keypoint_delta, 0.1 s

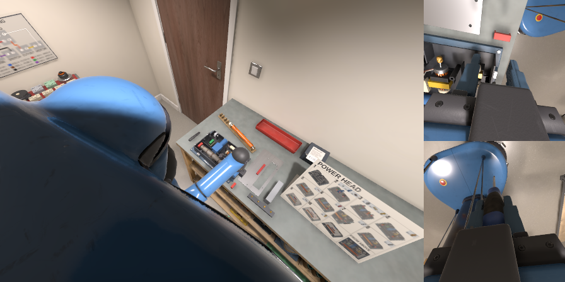R 234 931 -144, 0 100 0, 66 0 -75, 30. L 123 795 309, 1 100 0, -69 0 -72, 44. Base. Head 44 56. Camera 1728, 0 83 56, 100 0 0

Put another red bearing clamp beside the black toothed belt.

R500500501520499477481499522 L487496544498500500498501500 B500500500 E500500
